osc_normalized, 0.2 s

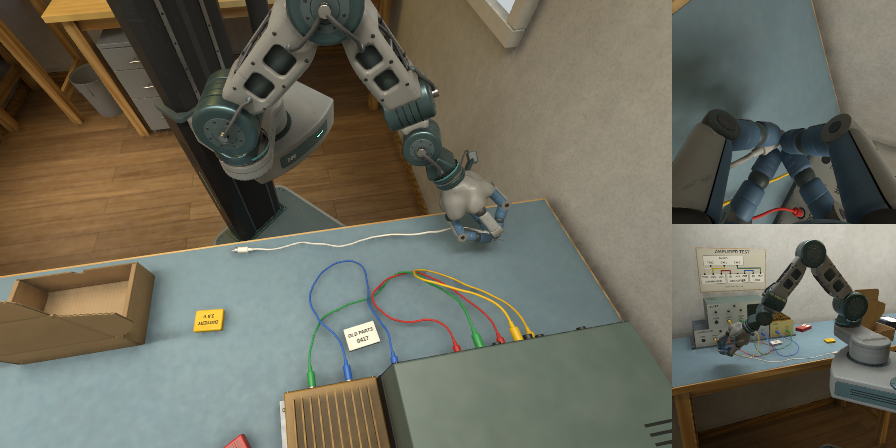R 660 88 84, 75 13 -65, 57 -63 54, 7, tips 0 -17 155, 9 0 151, 0 9 151, -17 0 155. Base. Camera 606 -381 664, -33 41 -85, 79 61 -1

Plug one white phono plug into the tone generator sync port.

[0.150, 0.039, 0.000, 0.003, -0.005, -0.228, 1.00, 0.000, 0.000, 0.000, 0.000, 0.000, 0.000, 0.000, 0.000, 0.000, 0.000, 0.000, 0.000, 0.000, 0.000, 0.000]
